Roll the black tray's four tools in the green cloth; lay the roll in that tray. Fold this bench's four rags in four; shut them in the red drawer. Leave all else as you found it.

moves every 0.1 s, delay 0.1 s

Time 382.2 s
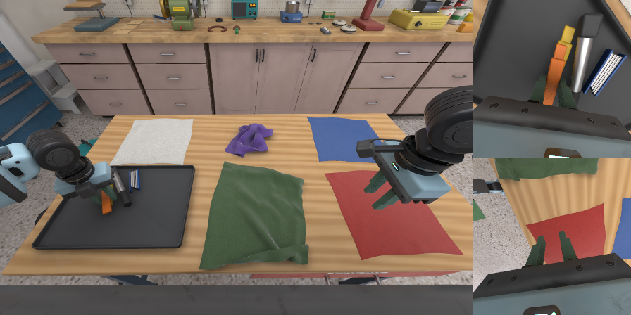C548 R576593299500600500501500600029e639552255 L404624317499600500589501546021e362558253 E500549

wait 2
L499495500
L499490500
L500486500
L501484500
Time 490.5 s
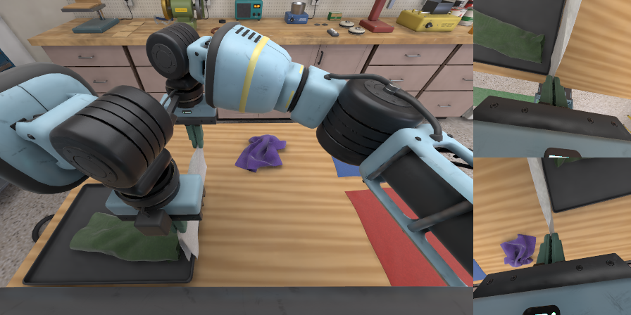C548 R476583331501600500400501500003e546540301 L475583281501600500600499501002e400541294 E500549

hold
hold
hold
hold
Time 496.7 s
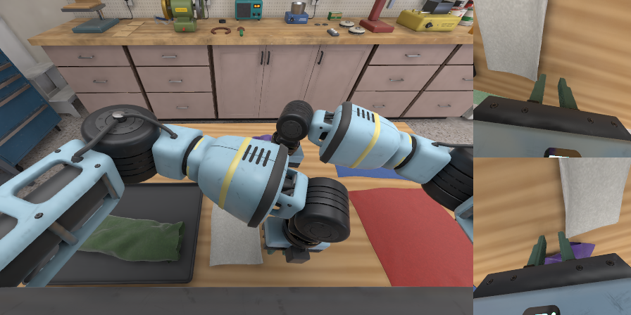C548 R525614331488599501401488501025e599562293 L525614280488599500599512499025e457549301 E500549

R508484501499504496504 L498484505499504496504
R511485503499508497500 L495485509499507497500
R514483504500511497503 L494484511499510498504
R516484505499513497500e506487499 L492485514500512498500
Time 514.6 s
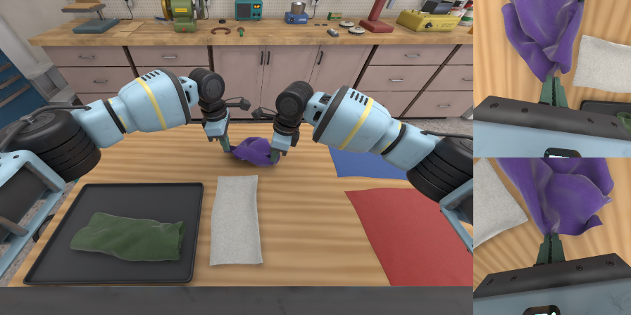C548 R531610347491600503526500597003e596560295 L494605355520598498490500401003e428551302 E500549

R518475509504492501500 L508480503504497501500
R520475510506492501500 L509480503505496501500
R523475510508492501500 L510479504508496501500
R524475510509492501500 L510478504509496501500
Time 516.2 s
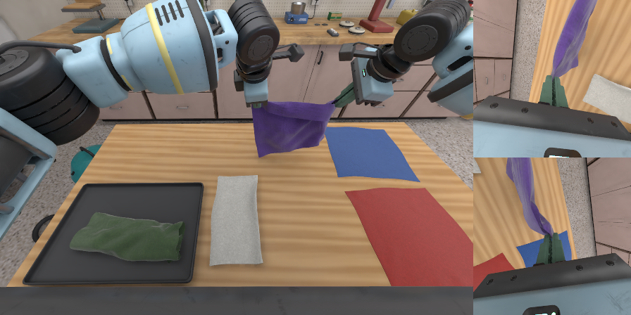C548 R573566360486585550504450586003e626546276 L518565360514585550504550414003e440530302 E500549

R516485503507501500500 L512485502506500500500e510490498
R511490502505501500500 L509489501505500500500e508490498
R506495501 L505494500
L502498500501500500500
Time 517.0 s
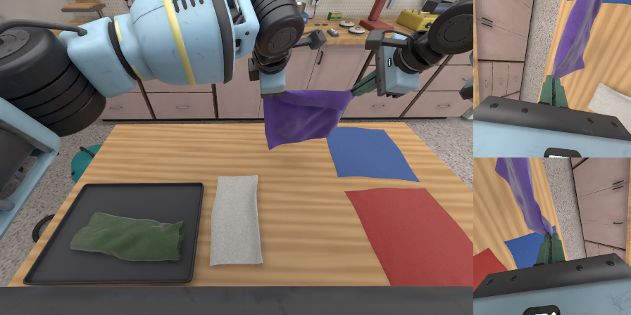C548 R578562361487582556505444583003e629545272 L522561361514581556504556417003e443526302 E500549

hold
hold
hold
hold
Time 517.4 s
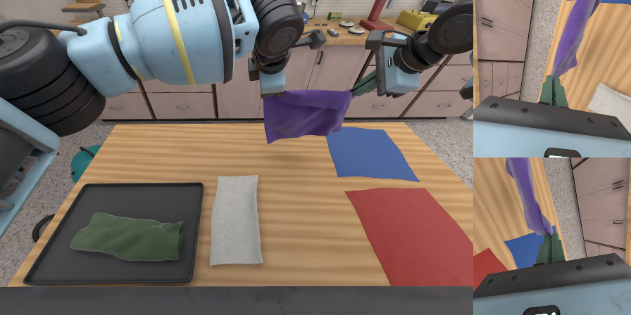C548 R578561361487582556505444583003e629545272 L522561361514581556504556417003e443526302 E500549

hold
hold
hold
hold
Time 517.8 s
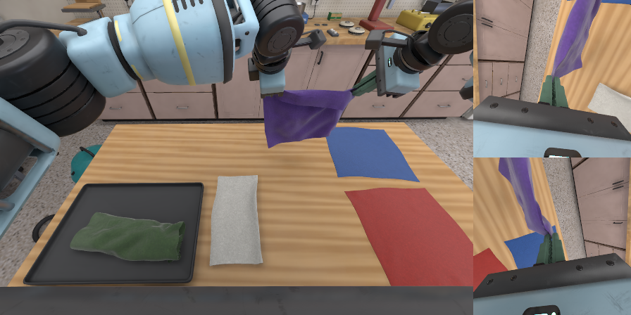C548 R578561361487582556505444583003e629545272 L522561361514581556504556417003e443526302 E500549

hold
hold
hold
hold
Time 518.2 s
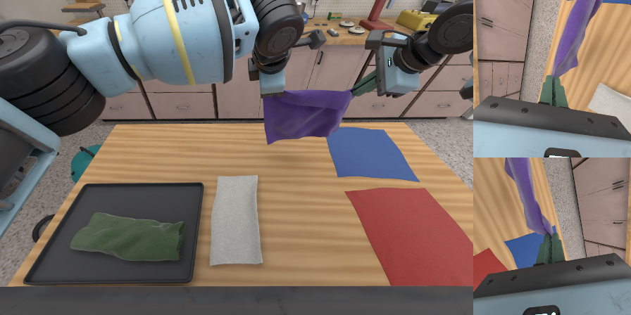C548 R578561361487582556505444583003e629545272 L522561361514581556504556417003e443526302 E500549

hold
hold
hold
hold
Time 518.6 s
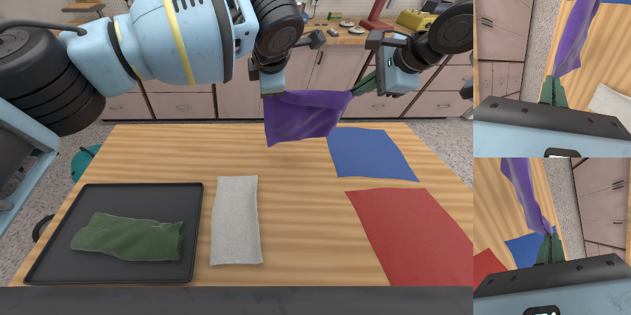C548 R578562361487582556505444583003e629545272 L522561361514581556504556417003e443526302 E500549

hold
hold
hold
hold
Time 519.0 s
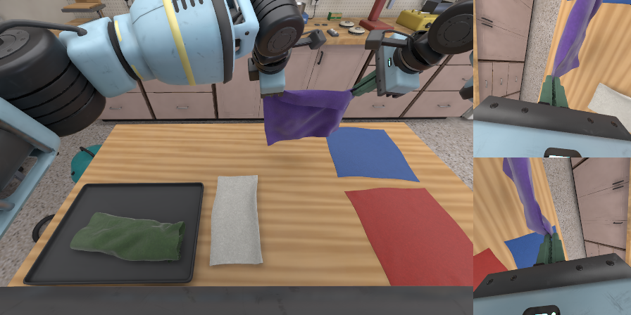C548 R578562361487582556505444583003e629545272 L522561361514581556504556417003e443526302 E500549

hold
hold
hold
hold
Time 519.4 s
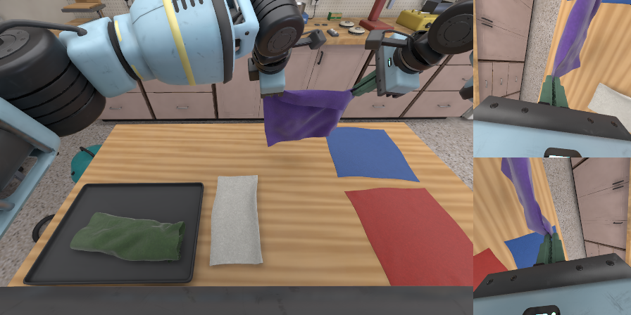C548 R578562361487582556505444583003e629545272 L522561361514581556504556417003e443526302 E500549

hold
hold
hold
hold
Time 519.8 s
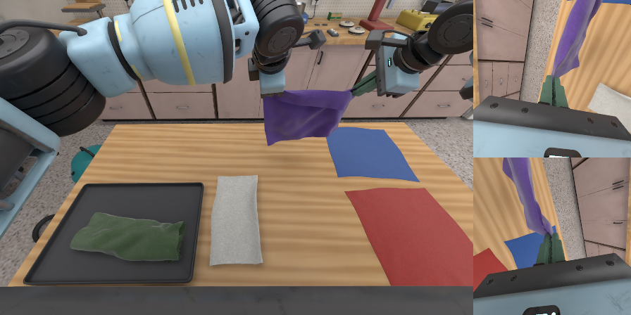C548 R578562361487582556505444583003e629545272 L522561361514581556504556417003e443526302 E500549

hold
hold
hold
hold
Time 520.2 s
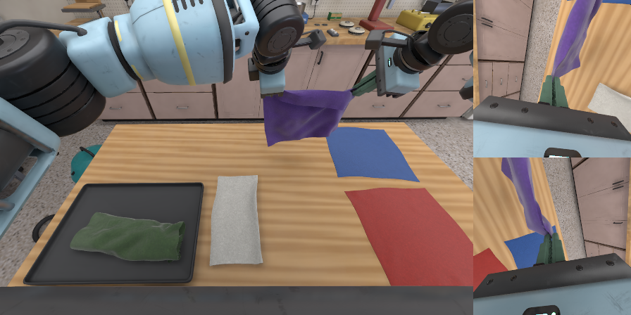C548 R578562361487582556505444583003e629545272 L522561361514581556504556417003e443526302 E500549

hold
hold
R499500500 L499500500
R498500500 L498500500 B500499500
R497500500 L497500500 B500497500
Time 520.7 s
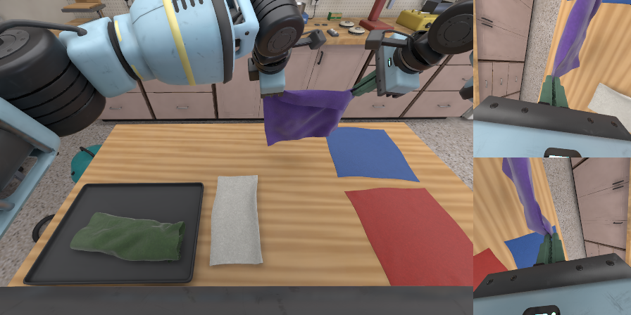C548 R577562361487582556505444583003e629545272 L522561361514581556504556417003e443526302 E500549

R496500500 L496500500 B500495500
R495500500 L495500500 B500494500
R494500501 L494500500 B500493500
R492500501 L491500500 B500492500
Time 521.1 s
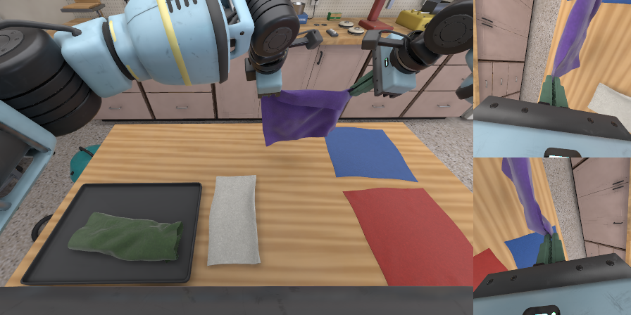C548 R575562361487582556505444583003e628545274 L519561361514581556504556417003e441527302 E500549

R491500500 L490500501 B500491500
R489500500 L490501501 B500490500
R488500500 L489501500 B500489500
R488500500 L488500500 B499488500
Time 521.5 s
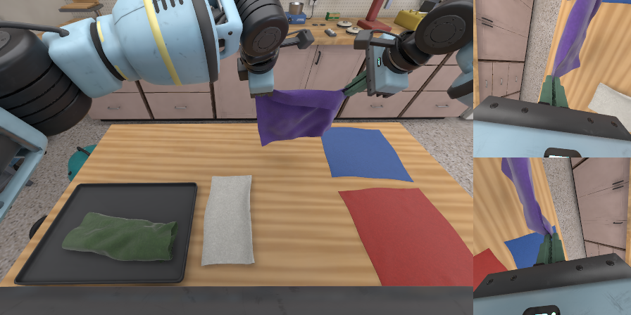C548 R571562361487582556505444583003e626545276 L515561361514581556504556417003e436527302 E500549

R487499500 L486499500 B499487500
R486499500 L486500500 B500486500
R485500501 L485500500 B500485500
R484501502 L485501501 B500484500
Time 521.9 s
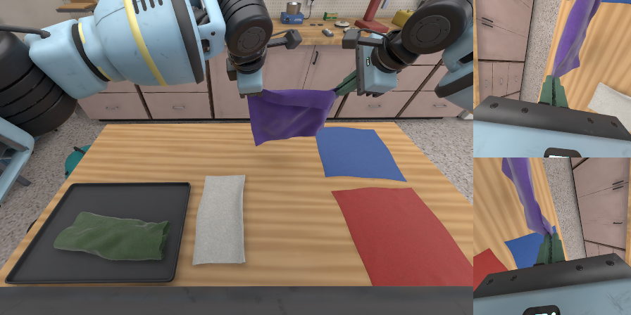C548 R565561361487582556505444583003e624545279 L510561361514581556504556418003e431528302 E500549

R485500501e493496507 L485500501 B500484500
R484499500 L484499500 B500484500
R483500500 L483499500 B499483500
R483500500 L483500500e485498497 B499483500
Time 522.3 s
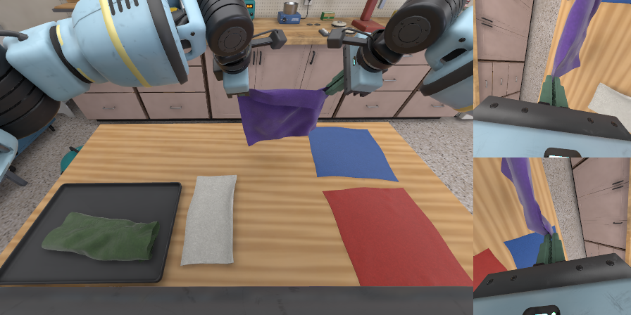C548 R558561361487582556505444583003e620544282 L503560361514581556504556417003e425528301 E500549

R483500500 L484501500e486498497 B500483500
R483500501 L483500501 B500483500
R483501501 L482501501 B500483500
R484500501 L483500500 B500483500
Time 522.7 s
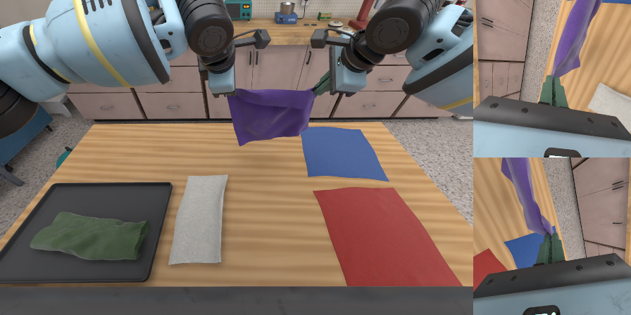C548 R550561361487582556505444583003e615543286 L494561362514581556504556417003e417528299 E500549

R484499500 L484499500 B500484500
R484500500 L485500500 B499484500
R484500500 L485500501 B499485500
R486500500 L486500500 B500486500
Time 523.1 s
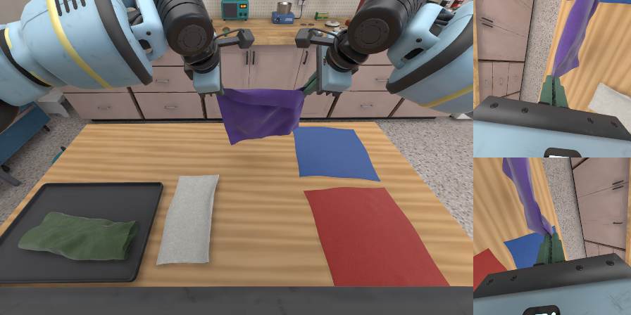C548 R544561361487582556505444583003e611543289 L488561362514581556504556417003e412529298 E500549

R487500501 L487500500 B500486500
R486501501 L486500501 B500487500
R488500500 L488500500 B500488500
R489499500 L489500500 B500489500
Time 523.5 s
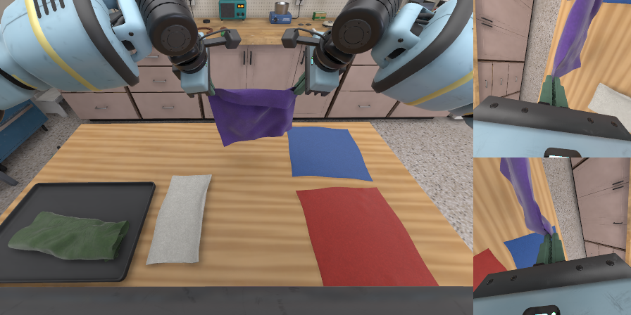C548 R538561361486582556505444583003e606543291 L482560362514581556504556417003e406530296 E500549

R490500500 L490500500 B499490500
R491500500 L491500501 B499491500
R492500500 L492500500 B500492500
R493500500 L494500500e495496497 B500494500
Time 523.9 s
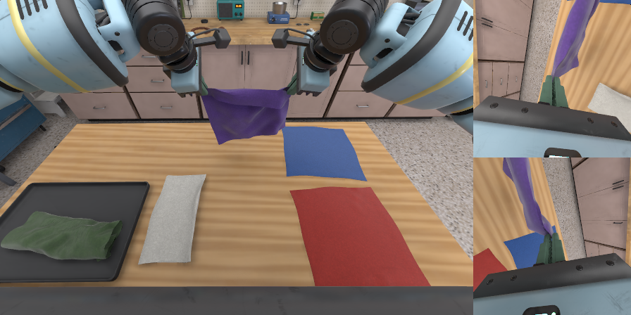C548 R534561361486582556505444583003e604543293 L478561362514581556504556417003e404530295 E500549

R495500501 L495500501e497496498 B500495500
R496499500 L496500500 B500496500
R498499500 L497500499
R499500500
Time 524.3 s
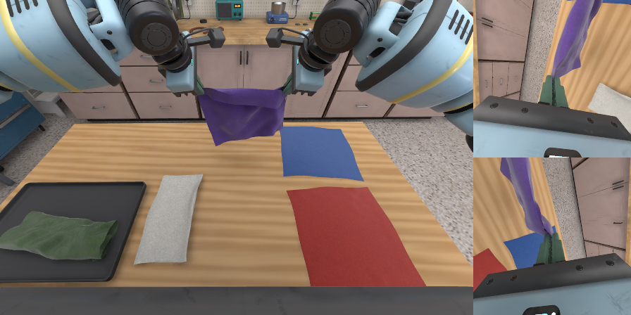C548 R532561361486582556505444583003e603543294 L477560362514581556504556417003e402529294 E500549

hold
hold
hold
hold
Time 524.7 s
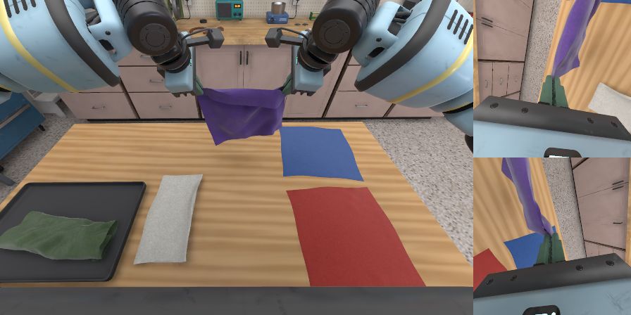C548 R532561361487582556505444583003e603543294 L476560362514581556504556417003e402529294 E500549

hold
hold
hold
hold
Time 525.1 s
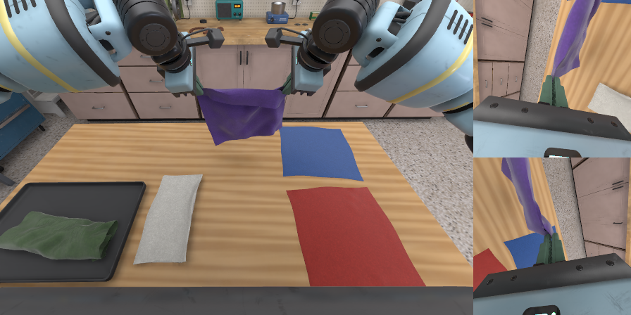C548 R532561361486582556505444583003e603543294 L476560362514581556504556417003e402529294 E500549

hold
R500501490498500500500 L500500490498500500500
R500503480495500500500 L500500480495500500500
R499504470493499500500 L500500470493500501500
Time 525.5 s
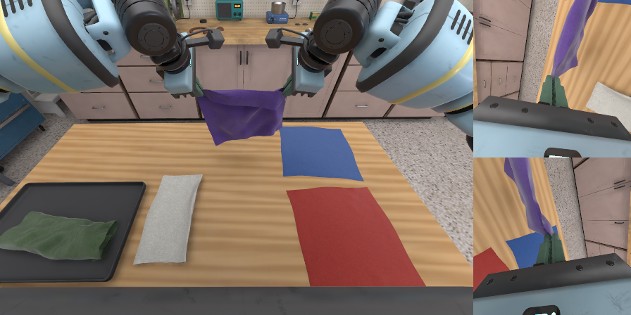C548 R532562357486583553505447584003e603543293 L477560358514583553504553416003e401529293 E500549

R499505463492499499500 L500501463491501501500
R499506458490500499500 L500502457490501501500
R499507454489500500500 L500501454489500501500e492492494
R499508451488499500500 L500501451488500501500
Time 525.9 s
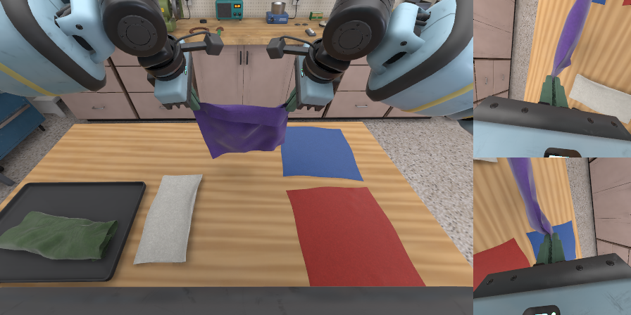C548 R532564340487590542504459591003e607543291 L477561340514590541503541409003e398527291 E500549

R500508450487499499500e506498496 L500501450487501501500
R499507452487499499500e508491495 L500501451487501501500
R498507453488499499500e507488495 L500501452488501501500
R499508455488500499500e504493497 L500501455488501502500
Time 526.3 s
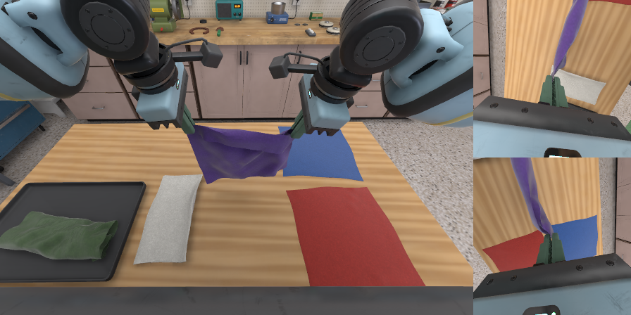C548 R532568319488596525502475597003e610541289 L477562319513596525501525403003e396525290 E500549

R499506456488500499500e503496498 L500501457488500502500
R499507457488499499500e503491497 L501503456487500502500
R499506455487499498500e502490498 L500504454487501502500
R499507453486499498500e499497500 L500505453486501502500
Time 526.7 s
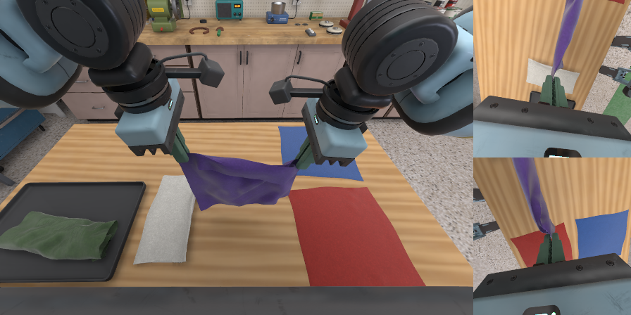C548 R532571297491599505501495600003e611538288 L477563297510599505500505400003e396524289 E500549

R499507453486499498500e498501501 L500506454486500502500
R499507457487499498500e498502502 L500507456487500502500
R499508460488500498500 L500508459488501502500
R499508467490500498500 L500509467490501502500
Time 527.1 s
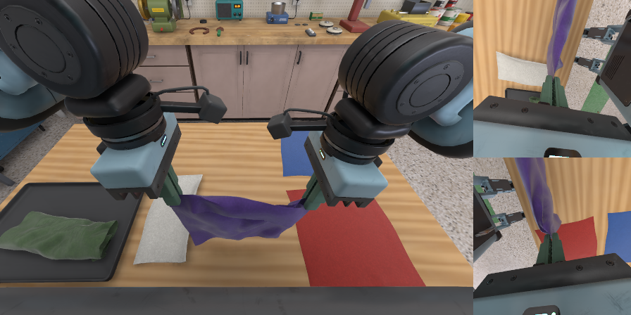C548 R532574279494599487501513599003e610538289 L477566279506599487499487401003e397525290 E500549

R499508474492499499500 L501509474492500502500
R499510484495499499500 L500510484494500501500
R500512494497500500500 L500510494
R500514504 L500513503
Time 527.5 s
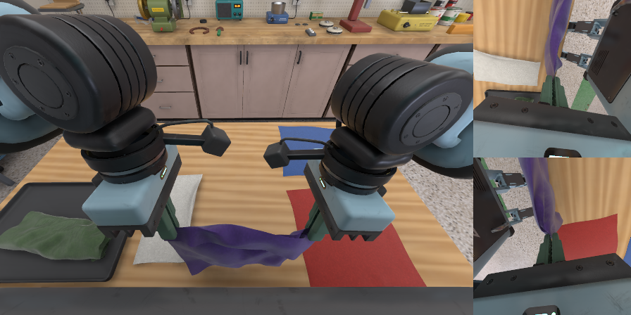C548 R532578273495598481500519598003e610541289 L477570273505598480499480402003e398528291 E500549

R500515510499500500500 L500515510
R500515513 L500516514499500500500
R500514515499500500500 L500515516e500509501
R501513516497500500500 L500515518497500500500e500510501
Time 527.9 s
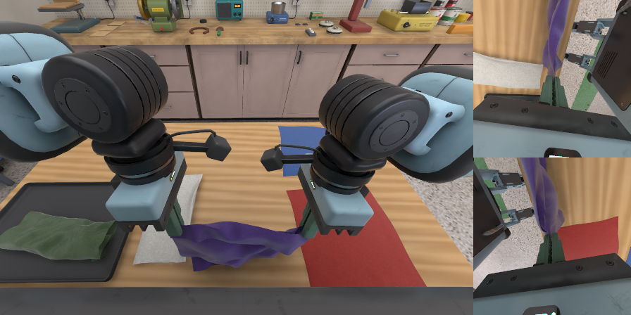C548 R531584278495598479500521598003e610546289 L477576279505598479499479402003e398532292 E500549

R501512517496500500500 L500514519496500500500e500511501
R501513517495500500500 L500515520495500500500e502512502
R500513517495500500500 L500515521495501500500
R500512517496500500500 L501515520496500500500
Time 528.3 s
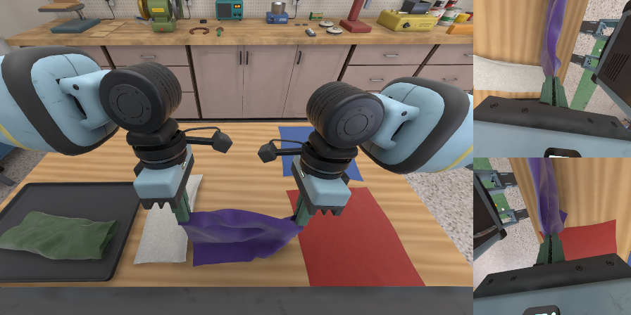C548 R532590286495596472500528596003e610550289 L477583287505596472499472404003e398538293 E500549

R501512517497500500500 L501514519497500500500
R501513516497500500500 L500515518497500500500
R500513516496500500500 L500515519497500500500
R500512516497500500500 L500515519497500500500
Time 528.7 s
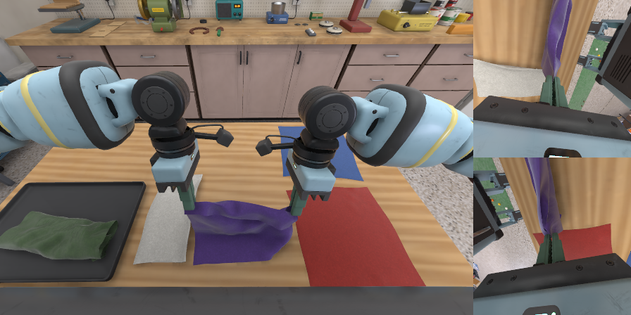C548 R532595293495594467500533594003e608554290 L477589296505594467499467406003e400543294 E500549

R500513516497500500500 L500516519497500500500
R500513516497500500500 L500516518497500500500
R500513516497500500500 L500515519497500500500
R501513516497500500500 L500515519497500500500
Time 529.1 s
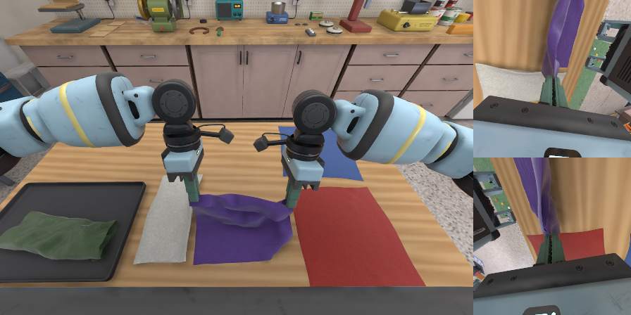C548 R532601300495593462500538593003e606557291 L477596304505592462499462407003e403547296 E500549

R501513515497500500500 L500516518497500500500
R500514515497500500500 L500517518497500500500e510506504
R500514516496500500500 L501517519497500500500
R501514517496500500500e490503505 L501516520497500500500
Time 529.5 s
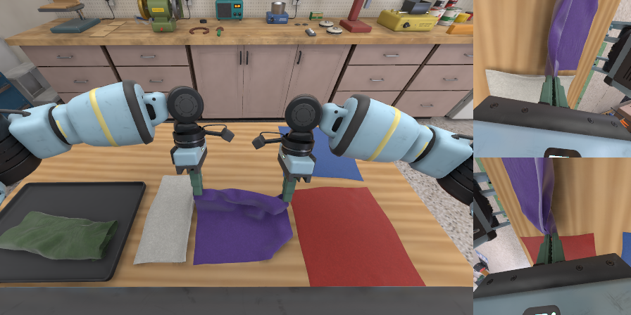C548 R532606307495590457500543590003e602560292 L477603312505590458499458409003e407550297 E500549

R500514516496499500500e489502505 L500517519496500500500
R500514516497500500500 L500517519497500500500
R500514515497500500500 L500516518498500500500
R501513514 L500516517498500500500
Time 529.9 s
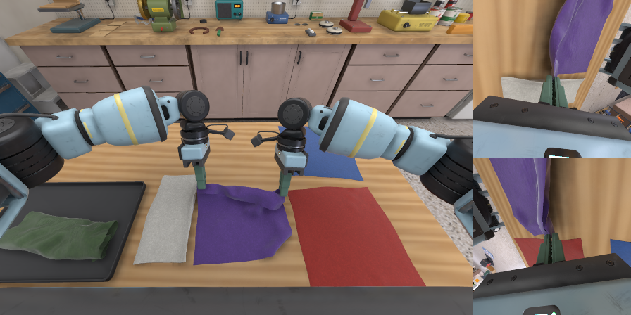C548 R532612314495588453499548588003e597562294 L477610320505588453498453412003e414554299 E500549

R500511513 L500515516
R500511512500500500500 L500513515
R500511512 L500513515
R500510512 L500513515
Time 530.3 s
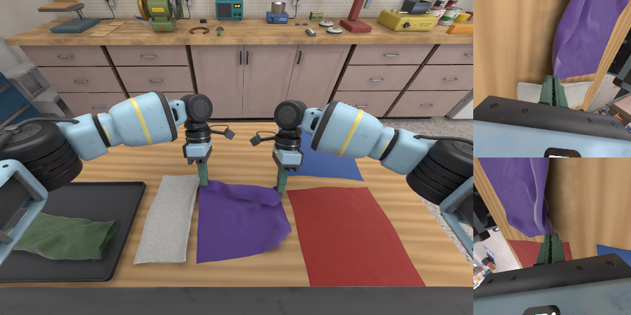C548 R532617319495587452499548588003e593564295 L477616327505587452498452412003e419558300 E500549

R500508510 L500511513
R500506508 L500509510
R500505506 L500506507
L500503504
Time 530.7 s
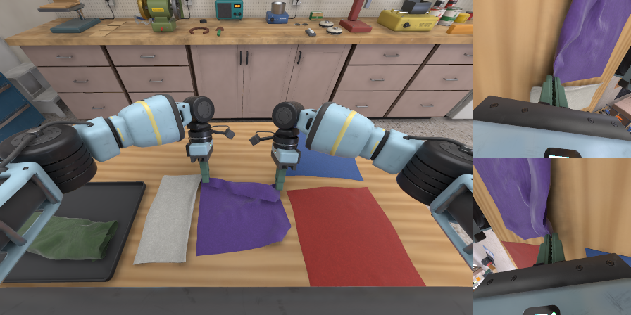C548 R532620323495588452499548588003e590564296 L477620331505588452499452412003e424559301 E500549

hold
hold
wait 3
R500500502501500500506 L500501501501500501506
R500500504502500500514 L501501503502500501515
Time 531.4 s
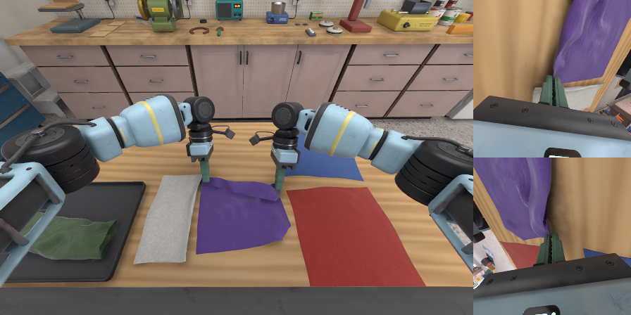C548 R532621323495588452499548588003e590564296 L477620332505588452499452412003e424559301 E500549

R500499506504500500500 L501500505504501500500
R500499507506500500507 L500500508506501500507
R500499510509500500500 L500500511509500500500e494492500
R500500515511500499500 L500500513511499500500
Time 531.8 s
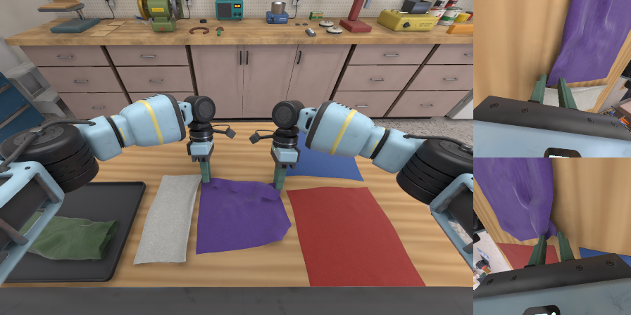C548 R532620326495591459499541591024e591563296 L477621334504591458498459409024e424558301 E500549

R501499522511501499500 L500498515511499499500
R501500528510501500500 L500499516510500500500
R501499530509500500500 L501499516509500500500
R500497528509500500500e492491504 L501498514509500500500
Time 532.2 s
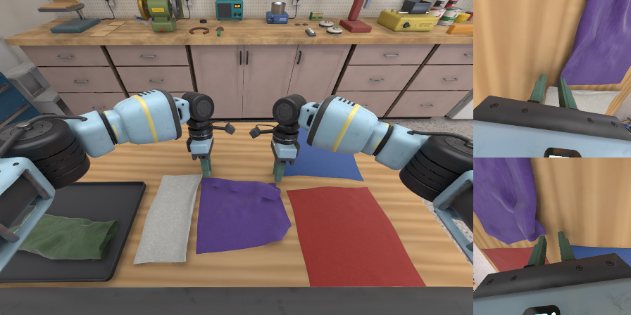C548 R532620338495597475500525597024e589561297 L477620342504597475499475403024e422555301 E500549

R500490521509500500500 L500490511509500500500
R500482513510500500503 L500482509510500500503
R500479505509500500500 L500479504509499500500
R500478500508500500505 L500478499508499500505
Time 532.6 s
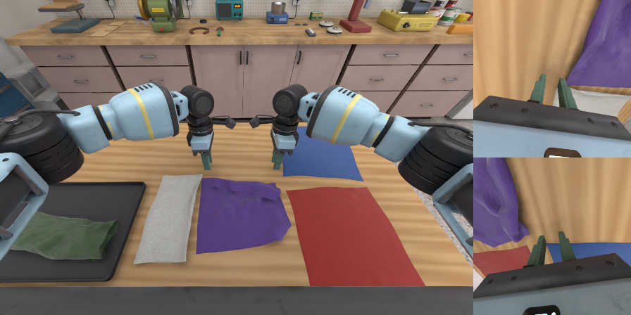C548 R532614344495599488500512599027e591557298 L478614346504599489499489401027e418551301 E500549

R500481491507500500500 L501480489506499500500
R500483483506499500505 L503483479505499500505e481487495
R500487476505498500500 L504487470505498500500e480488494
R500489473504497500500 L504489465504497500500e482491494
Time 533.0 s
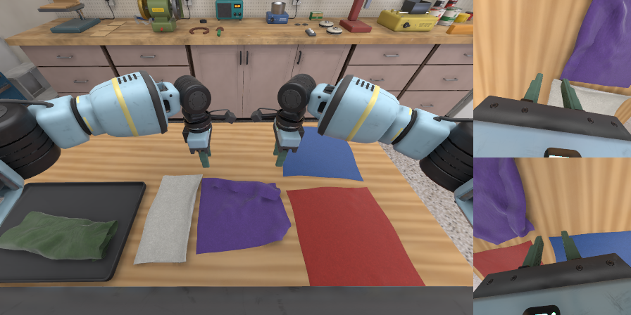C548 R532607339495600497499503600037e598554295 L478607339504600497501497400037e410546299 E500549

R499492474502497500500 L504492466502497500500e486495495
R499496476501498500500 L504496470501498500500e490497496
R500500478500498500500 L503500473500498500500e492499497
R499502480500497500503 L502502475e494500497
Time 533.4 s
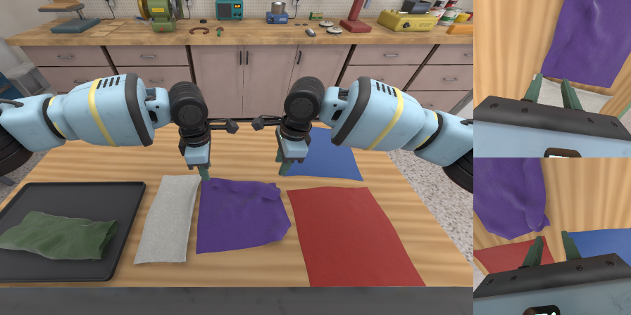C548 R532604328495600501495499600037e604553292 L480604325504600501505501400037e406544297 E500549

R499505480 L502505475499499500500
R498504482500498500500 L502504478
R498506486499498500500 L501505482499499500500
R499503491 L501503488
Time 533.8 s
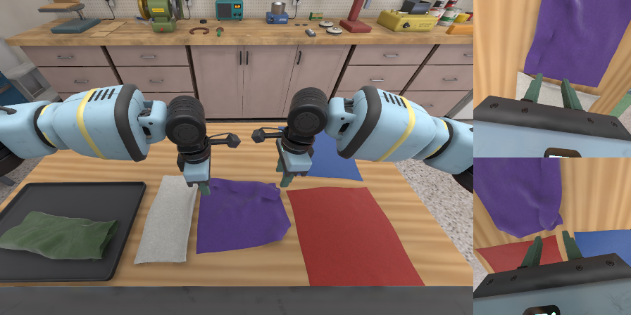C548 R531606320495600500492499600040e606555291 L481606316504600501506500400037e404546296 E500549

R500502495500499500500 L501502494
hold
hold
L500500500
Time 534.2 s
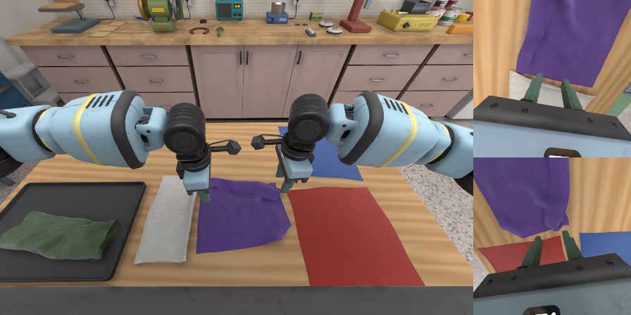C548 R531607318495600500491500600040e606555291 L481607313504600500507500400037e404546296 E500549

R499500500500500500497
R497503499500502500500
R495507499500504499500
R494511498499505499500
R494513498499505499500e494503503
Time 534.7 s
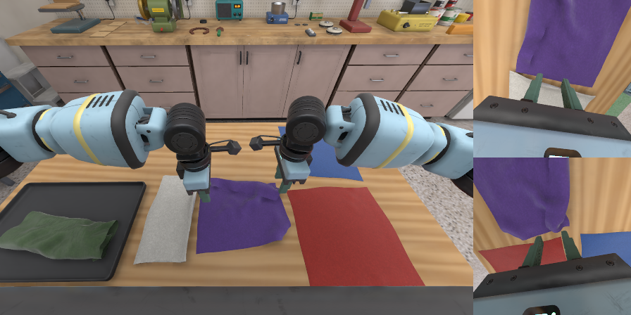C548 R530609318496600500494500600037e604557292 L481607313504600500507500400037e404546296 E500549

R494513498500504499500
R495512498501503499497
R496513498500502498497
R498512499500501498500
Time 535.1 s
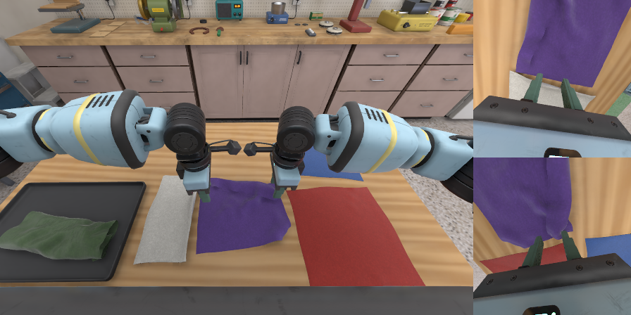C548 R527614317497600500500500600034e602558293 L481607313504600500507500400037e404546296 E500549

R499510500500500498500
R499508500
R500505500500500499500
hold
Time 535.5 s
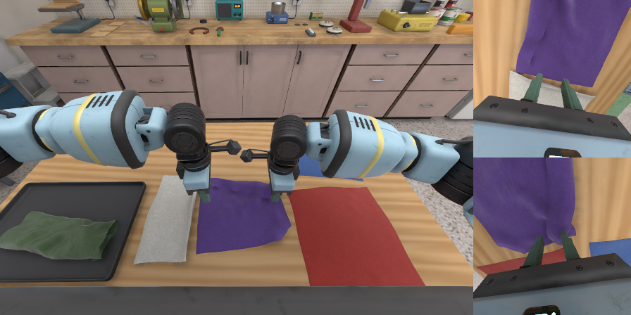C548 R527618317500600500500500600034e600560293 L481607313504600500507500400037e404546296 E500549

R500500500
hold
hold
R500504500
R500507500
